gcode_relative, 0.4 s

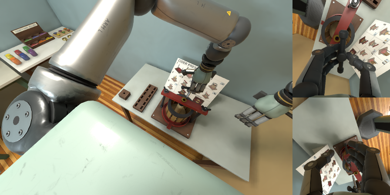R 501 -271 370, -1 1 -100, -93 38 1, 36, tips 0 -27 145, 23 26 147, 0 26 146, -23 26 146. L 542 -12 357, 1 0 -100, 92 38 1, 19, tips 0 20 144, 23 -9 147, 0 -17 146, -23 -9 146. Base. Camera 116 34 800, 45 28 -85, 52 -85 0

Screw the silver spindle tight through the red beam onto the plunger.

T1 G91 G1 X0.0 Y0.0 Z0.0 A0.0 B0.0 C0.0 S35.4
T2 G91 G1 X-20.0 Y5.9 Z-6.4 A1.3 B-1.0 C0.0 S4.8
